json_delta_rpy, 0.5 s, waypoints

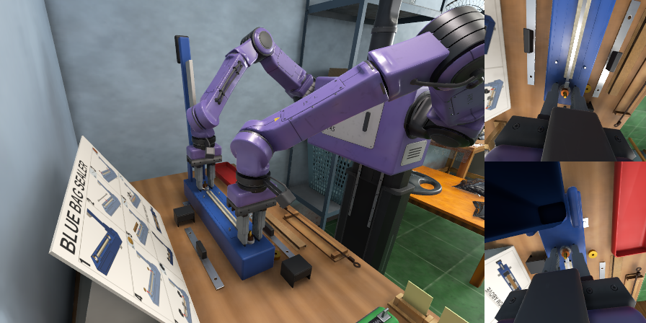R 548 -155 881, 0 0 -100, -100 0 0, 27. L 547 119 880, 0 0 -100, -100 0 0, 27. Base. Camera 788 493 1231, -46 -81 -37, -87 49 3

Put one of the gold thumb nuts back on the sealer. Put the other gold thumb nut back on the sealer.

{"right": {"position": {"x": -24.8, "y": 20.5, "z": 36.8}, "rotation": {"roll": 0.0, "pitch": 0.0, "yaw": 27.2}, "grip": 0.35}, "left": {"position": {"x": -28.5, "y": 8.6, "z": 34.8}, "rotation": {"roll": 0.0, "pitch": 0.0, "yaw": 28.3}, "grip": 0.35}}
